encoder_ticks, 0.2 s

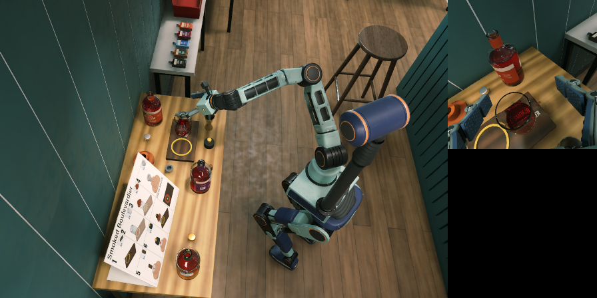R joints 30 54 90 101 77 -60 73, 661 248 1018, 76 17 -63, 22 -98 0, 118. Torso joints 225. Base. Camera -99 1011 2330, 31 -45 -84, -75 -65 7
2393,2659,3077,3201,2929,1362,2873,118,225,0,0,2048

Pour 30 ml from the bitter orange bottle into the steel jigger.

2283,2693,3030,3045,2952,1353,2790,118,224,0,0,2048
